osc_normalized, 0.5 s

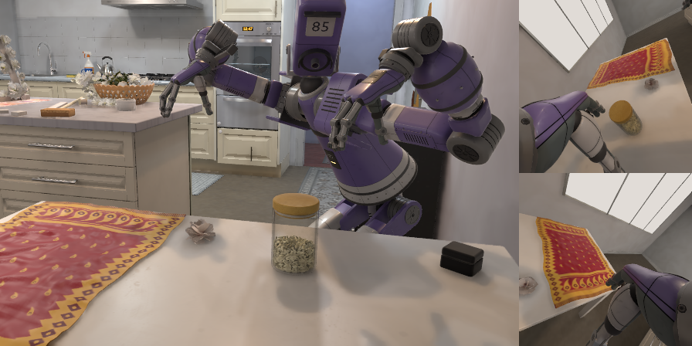R 518 12 260, 0 4 -100, 100 0 0, 96, tips 15 -12 123, 21 106 124, 4 106 125, -13 107 122. L 322 486 252, 0 0 -100, -100 0 0, 96, tips 15 12 123, 21 -106 124, 4 -106 125, -13 -107 122. Camera 858 1168 405, -42 -87 -25, -90 43 2

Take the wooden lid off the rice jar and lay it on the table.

[-0.052, 0.464, -0.220, 0.466, 0.096, 0.119, -1.00, 0.000, 0.000, 0.000, 0.000, 0.000, 0.000, 0.000, 0.000, 0.000, 0.000, 0.000, 0.000, 0.163, -0.047, -0.054, 0.000, 0.000, 0.000, -1.00, 0.000, 0.000, 0.000, 0.000, 0.000, 0.000, 0.000, 0.000, 0.000, 0.000, 0.000, 0.000]
